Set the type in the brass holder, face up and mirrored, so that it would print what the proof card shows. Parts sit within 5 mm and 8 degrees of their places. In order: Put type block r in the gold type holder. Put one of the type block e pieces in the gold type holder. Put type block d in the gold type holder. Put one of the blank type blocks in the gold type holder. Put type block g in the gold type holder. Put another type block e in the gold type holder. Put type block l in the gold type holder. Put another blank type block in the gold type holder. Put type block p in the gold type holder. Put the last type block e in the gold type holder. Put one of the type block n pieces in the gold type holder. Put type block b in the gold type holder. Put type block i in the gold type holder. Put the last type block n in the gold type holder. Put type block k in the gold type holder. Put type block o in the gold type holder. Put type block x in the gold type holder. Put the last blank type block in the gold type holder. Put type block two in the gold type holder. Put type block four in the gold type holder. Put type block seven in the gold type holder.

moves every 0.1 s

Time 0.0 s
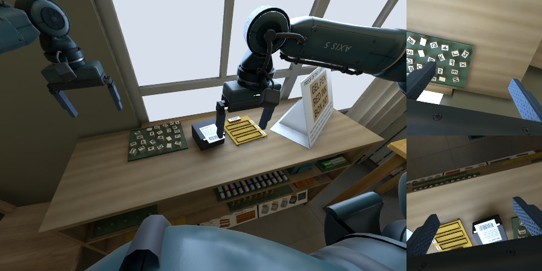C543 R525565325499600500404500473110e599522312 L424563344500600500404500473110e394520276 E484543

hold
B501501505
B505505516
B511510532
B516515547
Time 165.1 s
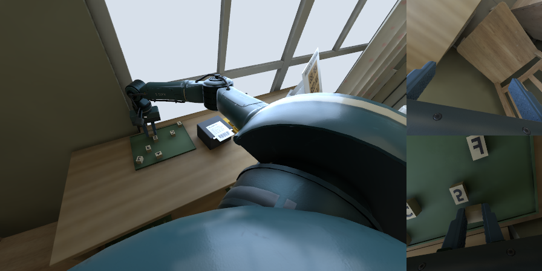C544 R439617375498600500406498465023e510552350 L373559281500600500436500423110e386516208 E450545

R501481500
R509479501500504500500
R520478502500509500500
R536477503500513500500
R547477503499516500500
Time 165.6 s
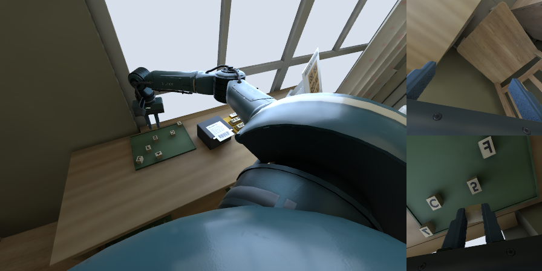C544 R447606376498600501403498476023e520547354 L373559281500600500436500423110e386516208 E450545

R557479504499519499500
R563480505499520499500
R566483505499521499500
R567486505499521500500
R567489505500521500500
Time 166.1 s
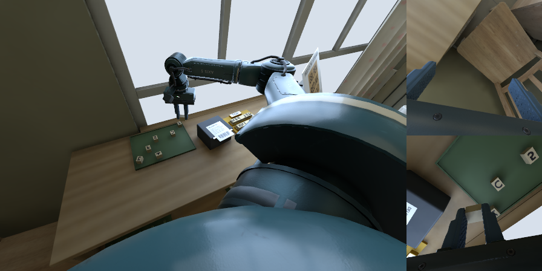C544 R480596379498600500401498513023e552542353 L373559281500600500436500423110e386516208 E450545

R567491505500521499500
R567494505499521499500
R567497505499521500500
R567500505500521500500
R567504505499521499500
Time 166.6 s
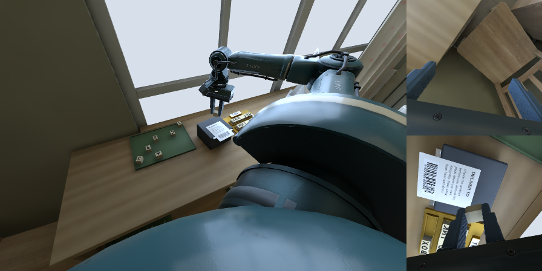C544 R512593382498600501411498546023e580535340 L373559281500600500436500423110e386516208 E450545

R566509505499520500500
R565514505500520500500e530490470
R559520505500519500500
R551524504500518500500
R541526503500515499500
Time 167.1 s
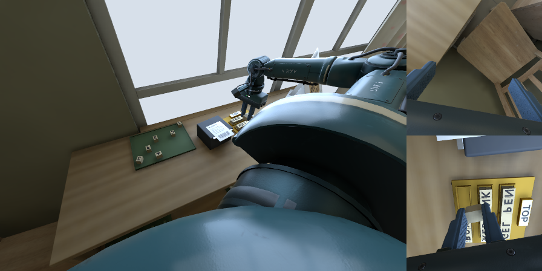C544 R548602385498600500436499577023e594529326 L373559281500600500436500423110e386516208 E450545

R530525502500512499500
R520520502500509500500
R512514501501506500500
R505507500
hold
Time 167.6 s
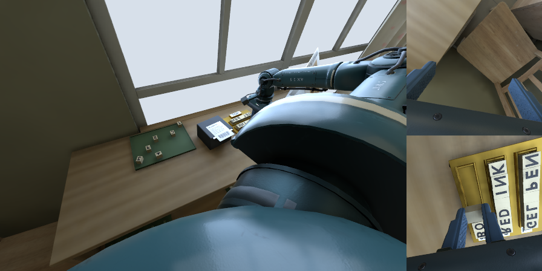C544 R558611386499600501448498586023e595528325 L373559281500600500436500423110e386516208 E450545

hold
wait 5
R499503499499501500500
R499506499
R500509500
R501511501
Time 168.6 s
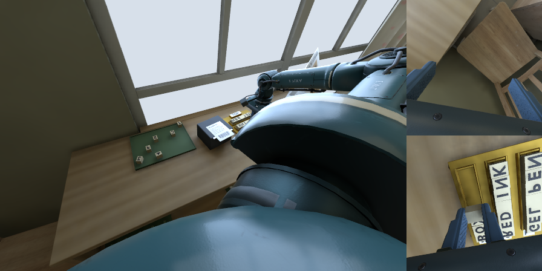C544 R558613385499600500449499586023e594529326 L373559281500600500436500423110e386516208 E450545

R502511501
R502510501
R501508501
R500505501
R500503500
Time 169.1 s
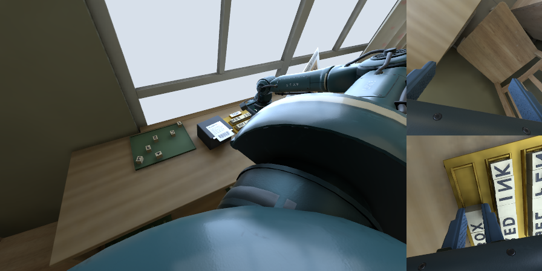C544 R559618386499600500449499586023e593529327 L373559281500600500436500423110e386516208 E450545

hold
hold
R500501500499500500510
R500501500499500500507
hold
